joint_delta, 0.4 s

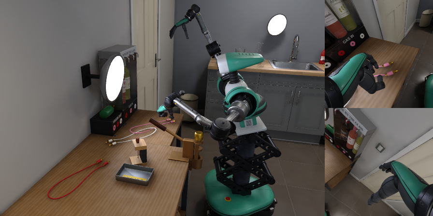R joints 167 28 -88 45 -84 113 -161, 483 -243 507, 0 0 -100, 100 0 0, 96, tips 15 -12 123, 21 106 124, 4 106 125, -13 107 122, -28 104 102. L joints 80 61 -51 107 100 -71 3, 527 160 44, -22 -24 -95, -73 68 -1, 12, tips 17 -28 106, 18 -66 108, 6 -43 74, -10 -40 66, -21 -39 60. Torso joints 130. Base. Camera 454 1703 720, 7 -93 -37, -100 -8 2

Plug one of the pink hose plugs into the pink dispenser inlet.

R500500500501500500501500 L475510467542478548500491t501492498i501508497m500500498r500500498l500499498 B500500500
